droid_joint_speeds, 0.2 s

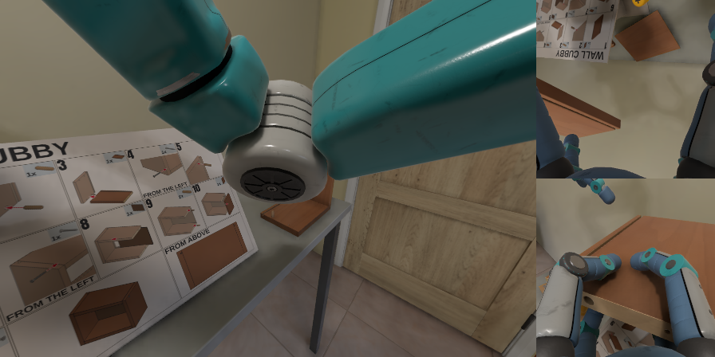R joints 65 -7 -38 113 13 -84 153, 398 177 423, 63 72 -28, 57 -68 -46, 19, tips 0 -15 122, 15 0 123, 0 18 123, -18 0 122. L joints 65 106 -44 122 122 -63 -13, 397 328 384, 38 -44 -82, -53 63 -58, 126, tips 0 83 118, 99 0 106, 0 -83 117, -95 0 109. Torso joints 503. Base. Head -35 22. Camera 152 -54 314, 76 -54 -38, -58 -81 0

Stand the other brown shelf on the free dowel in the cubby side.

[0.11, 0.27, 0.10, 0.15, 0.35, -0.12, -0.63, 0.96, 0.000, 0.000, 0.000, 0.000, 0.000, 0.000, 0.000, 0.000, 0.000, 0.000, 0.000, 0.000, -0.01, -0.01, -0.01, 0.01, -0.02, 0.01, 0.01, 0.00, 0.000, 0.000, 0.000, 0.000, 0.000, 0.000, 0.000, 0.000, 0.000, 0.000, 0.000, 0.000, 0.006, 0.000, 0.000, 0.00, 0.00, 0.00]
